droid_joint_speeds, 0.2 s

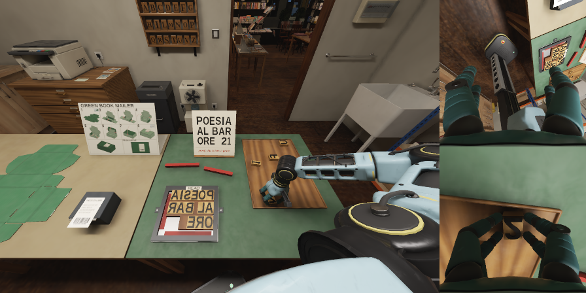R joints 46 90 -84 122 68 -58 -35, 306 -375 32, -1 0 -100, 30 96 0, 33, tips 19 -24 131, 19 25 131, -19 26 131, -19 -26 132. L joints 94 119 -71 117 -57 109 -36, 245 432 349, 0 -39 -92, 72 -64 27, 112, tips 19 66 131, 19 -66 131, -19 -66 131, -19 66 131. Torso joints 802. Base. Camera 126 -34 655, 65 -30 -70, -42 -91 0

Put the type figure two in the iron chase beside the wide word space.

[-0.01, -0.01, 0.00, -0.01, -0.01, 0.01, 0.00, 0.76, 0.000, 0.002, 0.000, 0.000, -0.005, 0.000, 0.000, -0.026, -0.001, 0.000, 0.027, -0.001, 0.00, 0.00, 0.00, 0.00, 0.00, 0.00, 0.00, 0.00, 0.000, 0.000, 0.000, 0.000, 0.000, 0.000, 0.000, 0.000, 0.000, 0.000, 0.000, 0.000, 0.000, 0.000, 0.000, 0.00]
